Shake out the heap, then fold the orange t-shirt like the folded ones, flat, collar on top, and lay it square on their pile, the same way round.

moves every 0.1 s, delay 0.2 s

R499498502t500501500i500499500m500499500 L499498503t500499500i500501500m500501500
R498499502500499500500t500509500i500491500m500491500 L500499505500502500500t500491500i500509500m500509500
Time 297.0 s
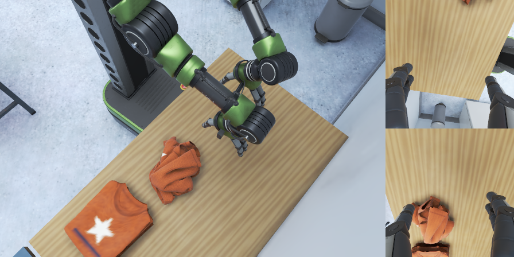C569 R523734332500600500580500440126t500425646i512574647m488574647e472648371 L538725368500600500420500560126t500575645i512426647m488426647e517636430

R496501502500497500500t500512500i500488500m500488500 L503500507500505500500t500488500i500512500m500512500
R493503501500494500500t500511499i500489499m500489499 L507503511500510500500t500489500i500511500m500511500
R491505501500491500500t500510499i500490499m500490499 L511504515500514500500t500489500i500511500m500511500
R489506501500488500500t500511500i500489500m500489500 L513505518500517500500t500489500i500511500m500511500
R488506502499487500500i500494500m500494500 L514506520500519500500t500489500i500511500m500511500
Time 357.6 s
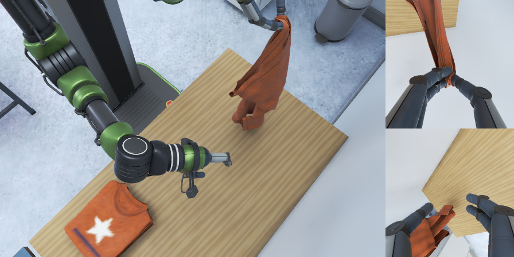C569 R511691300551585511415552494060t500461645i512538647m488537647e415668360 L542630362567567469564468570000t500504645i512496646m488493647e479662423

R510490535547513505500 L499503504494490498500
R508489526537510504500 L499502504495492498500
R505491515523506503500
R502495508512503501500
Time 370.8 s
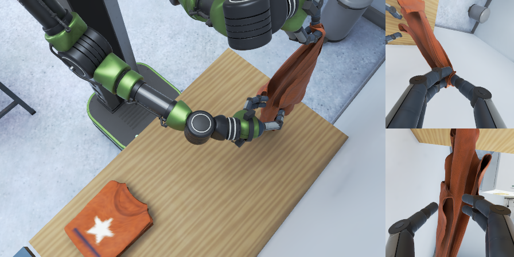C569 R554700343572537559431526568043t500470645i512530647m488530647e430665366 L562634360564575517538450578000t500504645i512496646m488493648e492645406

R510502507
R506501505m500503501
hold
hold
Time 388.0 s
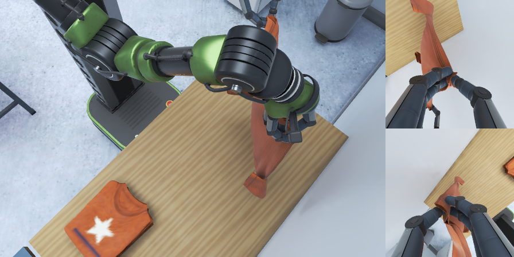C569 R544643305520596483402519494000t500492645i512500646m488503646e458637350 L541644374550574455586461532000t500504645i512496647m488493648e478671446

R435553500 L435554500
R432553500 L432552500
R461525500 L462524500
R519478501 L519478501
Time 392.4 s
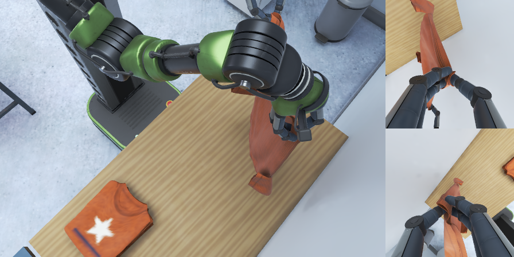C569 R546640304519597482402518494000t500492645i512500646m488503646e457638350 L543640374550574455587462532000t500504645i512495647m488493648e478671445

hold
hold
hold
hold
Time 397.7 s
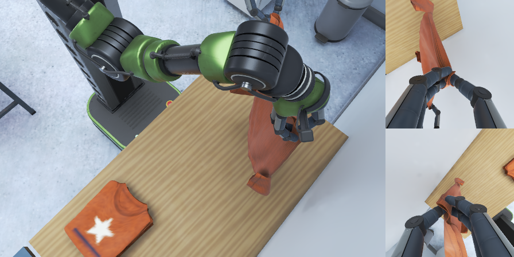C569 R547640304519597483402518492000t500492645i512500646m488503646e457638350 L543641373550574455586462533000t500503645i512495647m488493648e477671446

R518508504498486504500 L480509496491493501500
R518508507498485503500 L479510496491493501500
R518508509498485503500 L479509496491493501500
R518508511499485503500 L479509496492493502500
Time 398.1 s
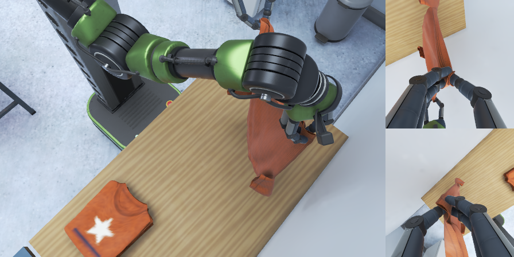C569 R553643304517597484403513478000t500493645i512500646m488503646e461633348 L537644372552571452584466543000t500503645i512495647m488493648e474672448

R519509513499486503500 L479509496492493502500
R518508515499486503500 L479509496491494502500
R517509516499485503500 L479510496491494502500
R515508518499485503500t500532478 L480510496491494502500
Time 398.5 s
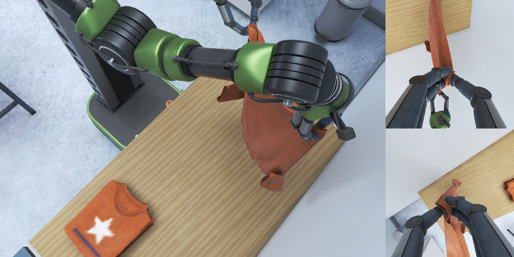C569 R559646307516598485408509461000t500493645i512500646m488503646e464627348 L530647370555567450581473553000t500503645i512495647m488493648e471673451

R513508519499485503500 L480510496491494502500
R511508521499485503500 L479509496491494502500
R509508521499486503500 L479509496491494502500
R507507519499488503500 L482508496492494502500
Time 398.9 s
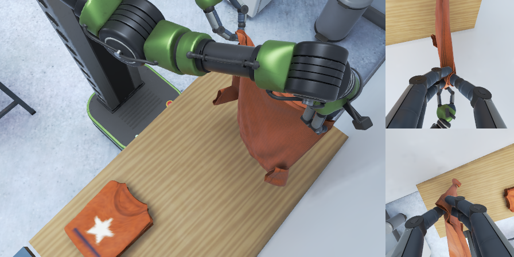C569 R565650313514598487416505446000t500493645i512500646m488503646e468622349 L524650369558562447577480561000t500503645i512495647m488493648e469673454

R505505516500490502500 L486506497494496501500
R502502511 L491503499
L495501500498499500500
R498500502500499500500
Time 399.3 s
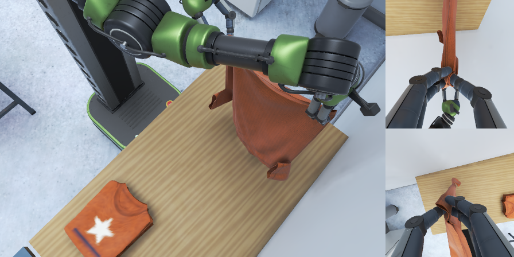C569 R568652319513598488424502435000t500493645i512500646m488503646e471618351 L518653367560558445573488567000t500503645i512495647m488493648e468674455

hold
hold
hold
hold
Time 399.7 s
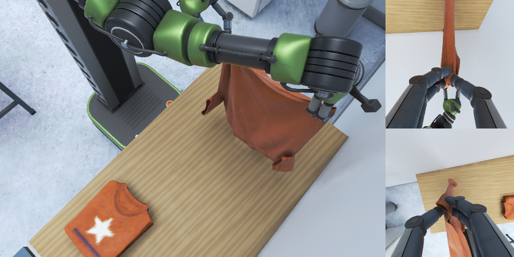C569 R568653320513598488426502433000t500493645i512500646m488503646e472617351 L517654367561557445573489568000t500503645i512495647m488493648e468674456

R498498502
R496498502 L497498502
R496497503 L496497502
R496498502
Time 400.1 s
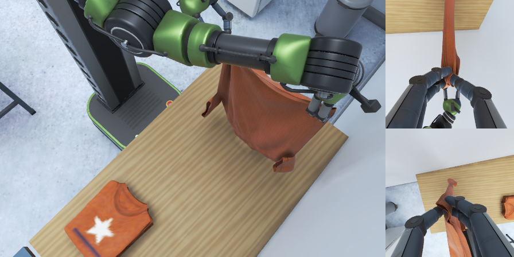C569 R568653320513598488426502433000t500493645i512500646m488503646e472617351 L517654367560558445573489568000t500503645i512495647m488493648e468674456

hold
hold
hold
hold
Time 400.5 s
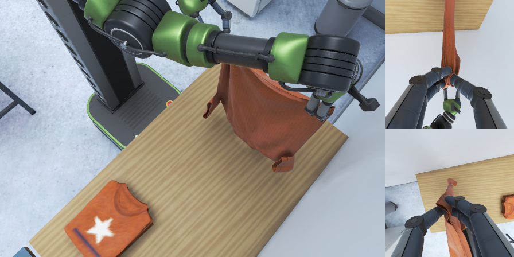C569 R567653320513598488426502433000t500493645i512500646m488503646e471619351 L516653367560558445573489568000t500503645i512495647m488493648e467674456

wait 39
B500496500
B500487500
B500476500
B500465500
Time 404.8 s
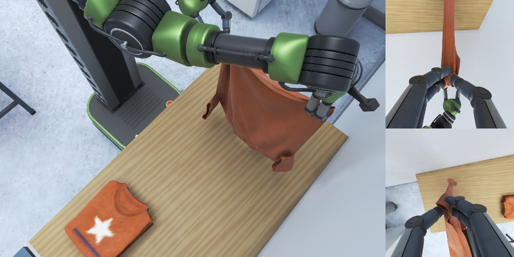C569 R567653320513598488426501433000t500493645i512500646m488503646e471619351 L516653367560558445573489568000t500503645i512495647m488493648e467674455

B500456500
B500448500
B500443500
B500439500
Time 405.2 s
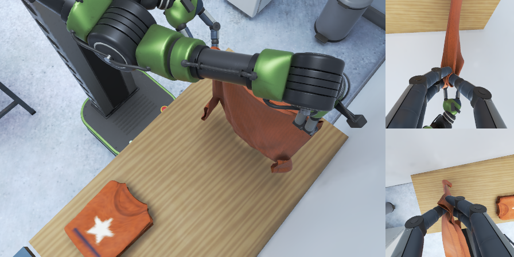C569 R558653310513598488426501433000t500493645i512500646m488503646e461619340 L507653357560558445573489568000t500503645i512495647m488493648e458674444

B500438500
B500438500
B500440499
B500445499
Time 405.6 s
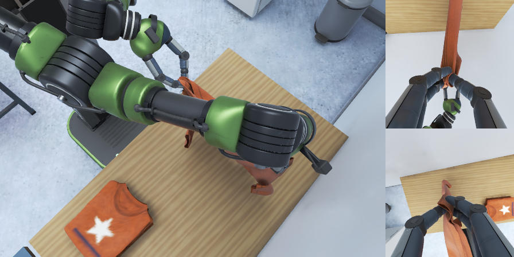C569 R543653293513598488426502433000t500493645i512500646m488503646e444619321 L491653339560558445573489568000t500503645i512495647m488493648e440674426

B500451500
B500459500
B500468500
B500479500
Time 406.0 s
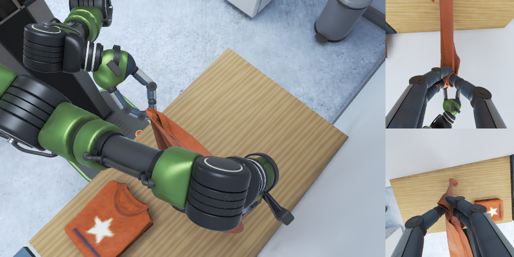C569 R523653272513598488426502433000t500493645i512500646m488503646e428619303 L472653318561558445573488568000t500503645i512495647m488493648e424674408

B500489500
hold
hold
hold
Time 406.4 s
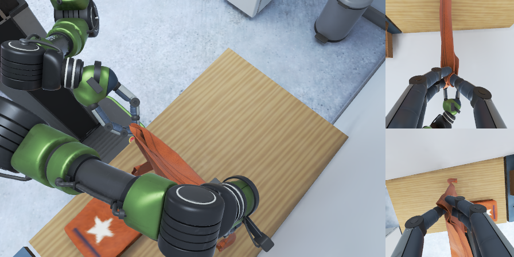C569 R517653264513598488426502433000t500493645i512500646m488503646e421618296 L466653311561558445573488568000t500503645i512495647m488493648e417674400

hold
hold
hold
hold
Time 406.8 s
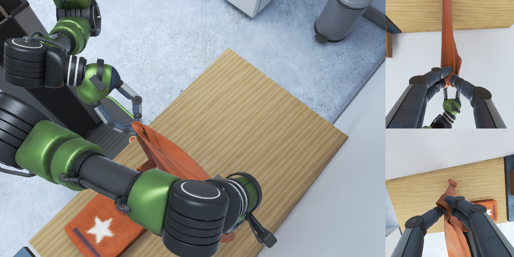C569 R518653265513598488426501433000t500493645i512500646m488503646e421619296 L467653312560558445573489568000t500503645i512495647m488493648e417674400

hold
hold
hold
hold
